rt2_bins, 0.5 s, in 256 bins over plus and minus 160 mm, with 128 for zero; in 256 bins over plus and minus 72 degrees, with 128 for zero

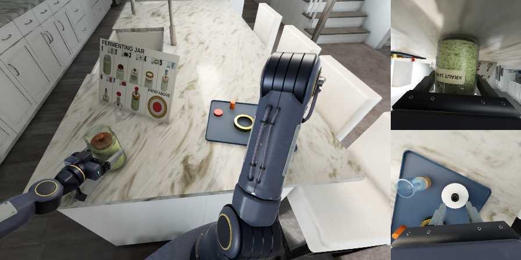R 283 -640 72, 0 1 -100, -97 24 0, 48. L 534 2 81, 58 -74 -34, 78 62 0, 94. Base. Head -34 48. Camera 38 -45 619, 55 -37 -75, -56 -83 0

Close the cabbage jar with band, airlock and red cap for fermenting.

0 126 124 121 128 128 128 143 128 128 128 128 128 128 58 128 128 128 128 128
